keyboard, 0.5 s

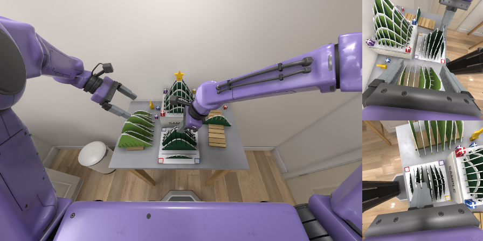R -1 436 265, -42 91 1, 1 0 100, 2. L -210 369 340, 65 76 -1, -1 0 -100, 94. Base. Head 0 54. Camera 1502, 0 81 58, 100 0 0

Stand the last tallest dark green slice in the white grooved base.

R> a1 f2 s3 x2
